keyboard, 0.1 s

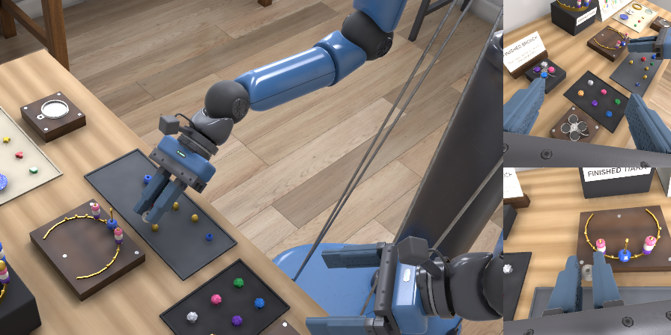R -73 780 630, -51 56 -65, -79 0 62, 17. L 175 638 410, -82 53 23, 27 0 96, 94. Base. Camera 861, 9 72 69, 99 -12 0

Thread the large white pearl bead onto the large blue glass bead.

R> a14 r6 w2 e2 x7
